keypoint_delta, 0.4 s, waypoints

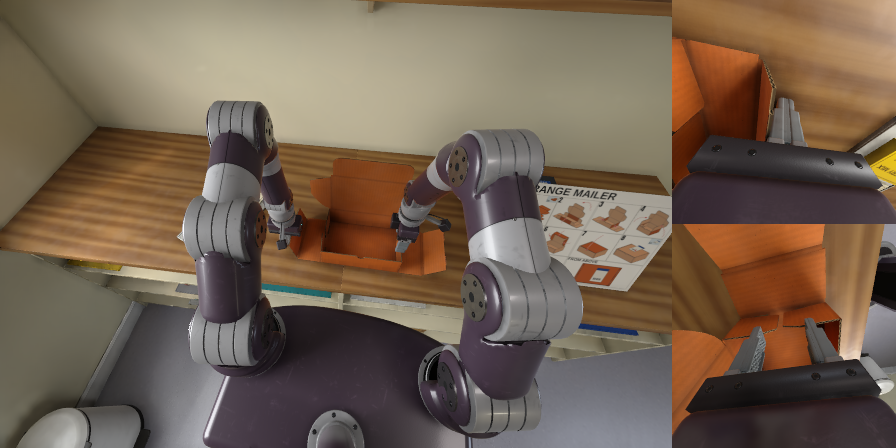R 198 707 393, 0 100 1, -17 1 -99, 56. L -151 771 427, -1 100 1, -99 -1 14, 0. Base. Head 12 58. Camera 789, 0 84 54, 100 0 0

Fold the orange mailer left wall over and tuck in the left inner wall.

R500509500501500502499499493 L525507497503500499503500499 B500500500
